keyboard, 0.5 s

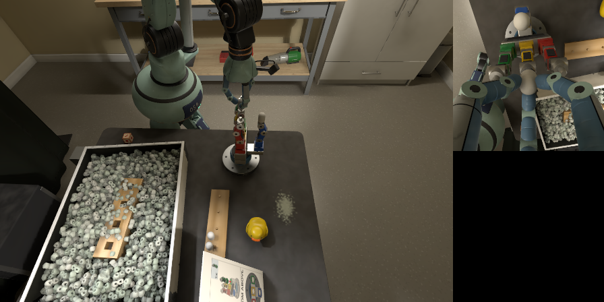R 19 475 537, 0 100 -3, -66 -2 -75, 16, tips 0 -18 147, 15 9 147, -11 7 146. Base. Camera 802, -4 81 59, 100 5 0

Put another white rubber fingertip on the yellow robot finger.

> f16 x15
